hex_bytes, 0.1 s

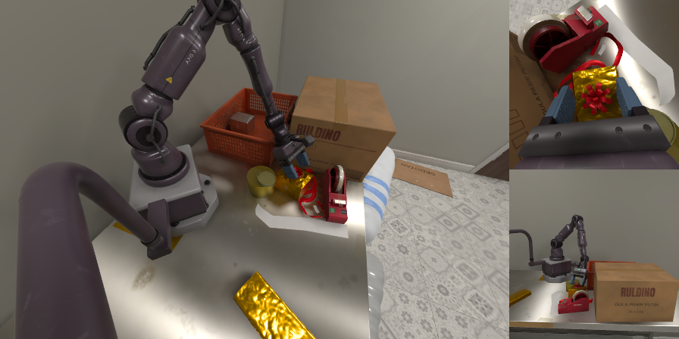R 149 420 406, 48 77 -42, -66 0 -75, 67. Camera 527, 0 72 69, 100 0 0

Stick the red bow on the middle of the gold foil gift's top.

8238007D880080080049B
